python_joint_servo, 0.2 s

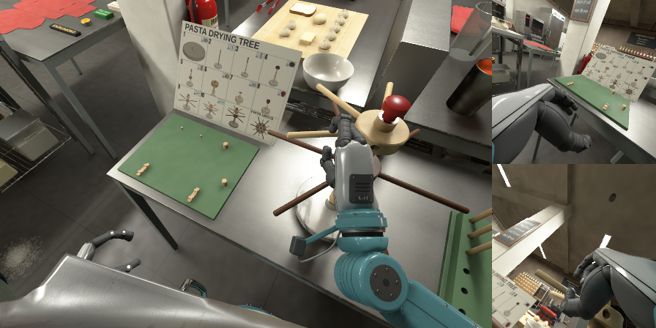R joints 19 32 -64 132 108 55 -94, 422 -43 326, 90 30 -32, 32 3 95, 14, tips 17 27 106, 17 67 108, 6 44 73. L joints -43 69 -42 113 89 60 30, 202 324 61, 60 -62 -50, -71 -70 1, 54, tips 15 -12 124, 21 -81 125, 4 -81 125. Torso joints 388. Base. Camera 113 20 634, 56 16 -81, 27 -96 0
right.servo_j([0.337, 0.558, -1.110, 2.299, 1.883, 0.961, -1.642])
right.gripper.move(0.014)
right.move_thumb(0.017, 0.027, 0.106)
right.move_index(0.017, 0.067, 0.108)
right.move_middle(0.006, 0.044, 0.073)
left.servo_j([-0.747, 1.211, -0.730, 1.970, 1.558, 1.045, 0.528])
left.gripper.move(0.054)
left.move_thumb(0.015, -0.012, 0.124)
left.move_index(0.021, -0.081, 0.125)
left.move_middle(0.004, -0.081, 0.125)
torso.move(0.388)
base.move(0.000, 0.000, 0.000)

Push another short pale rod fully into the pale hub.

right.servo_j([0.277, 0.689, -1.050, 2.352, 1.820, 0.953, -1.390])
right.move_thumb(0.017, 0.027, 0.107)
right.move_index(0.017, 0.066, 0.108)
right.move_middle(0.006, 0.044, 0.074)
left.servo_j([-0.746, 1.210, -0.730, 1.968, 1.558, 1.044, 0.529])
left.move_thumb(0.016, -0.012, 0.124)
